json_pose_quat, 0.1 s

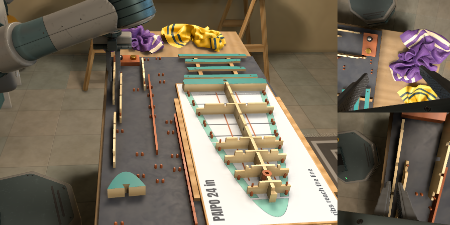R 452 -112 933, 0 0 -100, 96 -29 0, 15. L 639 174 1105, 0 0 -100, 0 100 0, 128. Base. Camera 138 -1313 1620, 34 76 -56, 92 -38 4
{"right": {"position": [0.452, -0.112, 0.933], "rotation": [0.001, 0.804, 0.595, -0.002], "gripper": 0.015}, "left": {"position": [0.639, 0.174, 1.105], "rotation": [0.001, 0.000, -1.000, 0.000], "gripper": 0.128}, "base": [0.000, 0.000, 0.000]}

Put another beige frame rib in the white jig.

{"right": {"position": [0.452, -0.112, 0.917], "rotation": [0.001, 0.804, 0.595, -0.001]}, "left": {"rotation": [0.001, 0.000, -1.000, -0.001]}}
